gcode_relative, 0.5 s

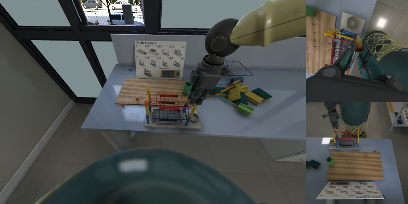R 452 -120 247, -1 0 -100, -99 -11 1, 18. Camera 127 12 575, 64 11 -76, 16 -99 0

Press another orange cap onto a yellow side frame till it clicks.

G91 G1 X-1.2 Y-2.0 Z-1.9 A0.0 B0.0 C0.0 S0.0
